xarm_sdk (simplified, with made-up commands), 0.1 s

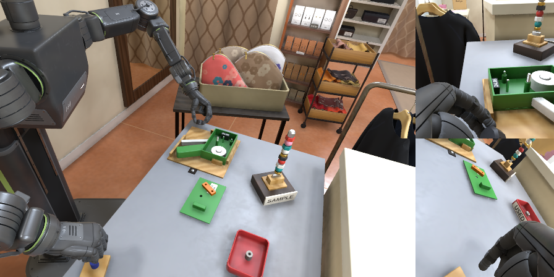R 257 -408 64, 0 0 -100, 95 31 0, 15, tips 13 20 104, 13 59 105, 5 36 62, -8 34 56, -18 33 50. L 497 102 39, -11 -61 -79, -98 17 1, 18, tips 13 -24 104, 20 -56 105, 6 -54 105, -8 -36 47, -18 -35 43. Base. Camera 439 -676 585, 9 77 -63, 100 -6 8
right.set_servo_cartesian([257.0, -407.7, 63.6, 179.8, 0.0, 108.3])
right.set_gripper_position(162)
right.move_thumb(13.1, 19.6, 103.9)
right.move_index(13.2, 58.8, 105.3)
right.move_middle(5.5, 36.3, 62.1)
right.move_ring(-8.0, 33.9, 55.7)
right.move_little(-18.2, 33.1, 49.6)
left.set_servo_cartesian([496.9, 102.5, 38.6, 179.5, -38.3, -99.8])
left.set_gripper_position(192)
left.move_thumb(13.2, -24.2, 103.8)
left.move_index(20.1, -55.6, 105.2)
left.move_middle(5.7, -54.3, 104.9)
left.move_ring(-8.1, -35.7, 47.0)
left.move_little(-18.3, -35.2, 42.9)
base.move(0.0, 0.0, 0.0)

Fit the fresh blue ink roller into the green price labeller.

right.set_servo_cartesian([256.5, -408.2, 58.0, 179.8, 0.1, 108.3])
right.set_gripper_position(163)
right.move_thumb(13.3, 19.9, 103.9)
right.move_index(13.1, 58.1, 105.2)
right.move_middle(5.4, 36.4, 61.8)
right.move_ring(-8.0, 33.9, 55.8)
right.move_little(-18.0, 33.1, 49.6)
left.set_servo_cartesian([497.0, 102.5, 38.6, 179.5, -38.3, -99.8])
left.set_gripper_position(33)
left.move_thumb(15.2, -35.3, 100.4)
left.move_index(18.7, -47.6, 102.9)
left.move_middle(5.6, -50.2, 103.5)
left.move_ring(-8.1, -35.8, 46.8)
left.move_little(-17.8, -34.4, 43.4)
